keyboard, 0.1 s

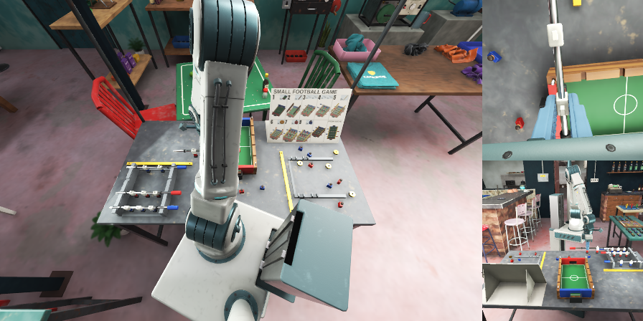R -138 632 480, 0 100 0, -1 0 100, 13. Base. Head -67 56. Camera 813, 0 83 56, 100 0 0

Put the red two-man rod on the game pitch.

> d26 f5 w8 x7
